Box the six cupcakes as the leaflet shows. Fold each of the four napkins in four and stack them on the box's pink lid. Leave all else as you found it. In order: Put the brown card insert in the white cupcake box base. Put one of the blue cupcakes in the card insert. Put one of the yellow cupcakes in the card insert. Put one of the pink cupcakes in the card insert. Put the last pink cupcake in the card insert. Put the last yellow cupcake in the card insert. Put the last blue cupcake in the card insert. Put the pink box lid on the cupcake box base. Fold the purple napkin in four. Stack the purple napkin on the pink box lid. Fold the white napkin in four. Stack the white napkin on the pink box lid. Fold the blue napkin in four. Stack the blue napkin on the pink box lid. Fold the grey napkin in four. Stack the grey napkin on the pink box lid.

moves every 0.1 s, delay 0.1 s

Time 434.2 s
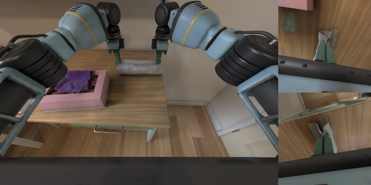C552 R526581365500600500496500400002e566535299 L470581367501600499503501600002e434537300 E500552

hold
hold
hold
hold
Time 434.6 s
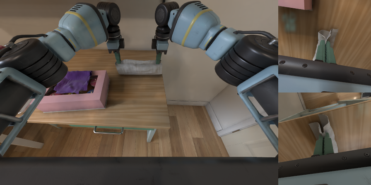C552 R526581365500600500496500400002e566535299 L470580367501600499503501600002e434537300 E500552

R500498500500500500500 L500498500
R500495499 L500495499
R499490499500499500500 L499491498500499500500
R499486500 L498488497
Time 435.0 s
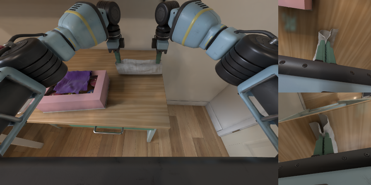C552 R526580364500600500496500400002e566534299 L470579366501600499503501600002e434536300 E500552

R499483500500499500500 L498484497500499500500
R499481499500498500500 L498482496500499501500
R499482498 L498483496500499501500
R499485499500499500500 L498486497501499501500
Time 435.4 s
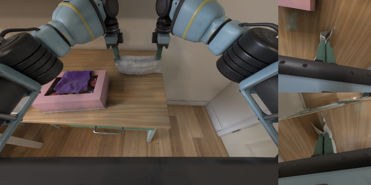C552 R526572364499600500499500400002e564530299 L469572365500600500501500600002e433533299 E500552

R499490500 L498490498500499500500
R500494500500499499500 L499494499500499500500
L500497500
hold
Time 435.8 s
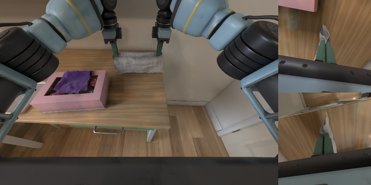C552 R525568364500600500500500400002e563528298 L469568364500600500500500600002e432531299 E500552

R500500500
hold
hold
hold
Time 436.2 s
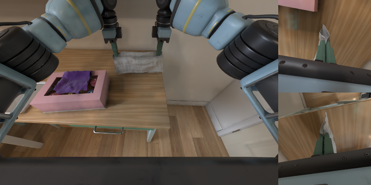C552 R525568364500600500500500400002e563528298 L469568364500600500500500600002e432531299 E500552

hold
hold
hold
hold
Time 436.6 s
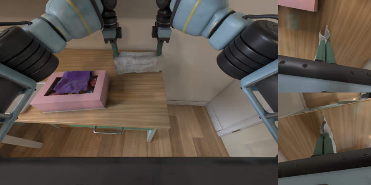C552 R525568364500600500500500400002e563528298 L469568364500600500500500600002e432531299 E500552

hold
hold
hold
hold
